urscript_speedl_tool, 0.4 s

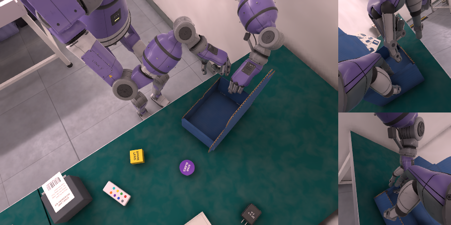R 105 717 453, 4 97 -22, 98 -9 -20, 45, tips 15 5 125, 15 88 125, 6 43 74, -10 40 66. L 178 777 409, -12 98 -13, 67 18 72, 5, tips 16 -34 124, 16 -62 125, 7 -44 65, -10 -41 60. Base. Camera 830, -10 92 38, 99 10 0

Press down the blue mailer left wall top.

speedl(in_tool([0.017, 0.003, 0.002, 0.25, -0.08, 0.34]), a=5) # right
rq_move(134) # right
set_thumb([0.000, 0.000, 0.000]) # right
set_index([0.000, 0.000, 0.000]) # right
set_middle([0.000, 0.000, 0.000]) # right
set_ring([0.000, 0.000, 0.000]) # right
speedl(in_tool([0.000, 0.000, 0.000, 0.00, 0.00, 0.00]), a=5) # left
rq_move(255) # left
set_thumb([0.000, -0.015, -0.002]) # left
set_index([0.001, 0.012, -0.003]) # left
set_middle([-0.002, 0.000, 0.007]) # left
set_ring([0.000, 0.002, 0.007]) # left
set_base([0.000, 0.000, 0.000])
